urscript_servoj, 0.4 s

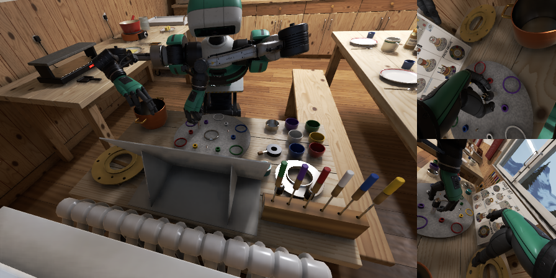R joints 135 84 -94 112 123 -59 -30, 545 -250 886, 14 21 -97, 55 79 26, 96, tips 15 -12 123, 23 106 124, 6 106 125, -10 40 67, -21 39 60. L joints 139 18 -102 110 96 -67 53, 452 -73 783, -25 19 -95, -74 59 32, 30, tips 15 -24 124, 24 -69 125, 6 -69 126, -10 -40 66, -22 -39 60. Torso joints 58. Base. Camera 1123 78 1261, -73 -12 -67, -10 99 -7
servoj([2.3495, 1.4716, -1.6343, 1.9528, 2.1444, -1.0213, -0.5308]) # right
rq_move(0) # right
set_thumb([0.015, -0.012, 0.123]) # right
set_index([0.023, 0.106, 0.124]) # right
set_middle([0.006, 0.106, 0.125]) # right
set_ring([-0.010, 0.040, 0.067]) # right
set_little([-0.021, 0.039, 0.060]) # right
servoj([2.4249, 0.3180, -1.7868, 1.9184, 1.6781, -1.1613, 0.9266]) # left
rq_move(174) # left
set_thumb([0.015, -0.024, 0.124]) # left
set_index([0.024, -0.069, 0.125]) # left
set_middle([0.006, -0.069, 0.126]) # left
set_ring([-0.010, -0.040, 0.066]) # left
set_little([-0.022, -0.039, 0.060]) # left
set_torso([0.058])
set_base([0.000, 0.000, 0.0000])

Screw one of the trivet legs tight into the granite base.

servoj([2.3504, 1.4733, -1.6337, 1.9550, 2.1437, -1.0212, -0.5300]) # right
set_ring([-0.010, 0.040, 0.066]) # right
servoj([2.5377, 0.2194, -1.8549, 1.9171, 1.7017, -1.3060, 1.7375]) # left
rq_move(177) # left
set_thumb([0.016, -0.025, 0.124]) # left
set_index([0.024, -0.068, 0.125]) # left
set_middle([0.006, -0.068, 0.126]) # left
set_little([-0.022, -0.039, 0.059]) # left
set_base([0.000, 0.000, 0.0003])
